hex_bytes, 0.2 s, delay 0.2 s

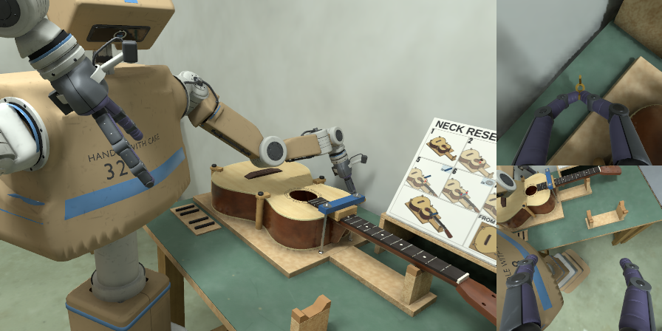R -151 180 515, 48 83 29, 34 13 -93, 126, tips 0 -74 146, 0 74 147. L 400 547 1187, 46 88 -9, -19 0 -98, 0, tips 0 8 145, 0 -6 146. Base. Camera 612, 1 35 94, 100 -4 0

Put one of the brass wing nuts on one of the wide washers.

8197FA7D38008008000008008008008008008008127F67D1800800800FFF800800800800800800800800800
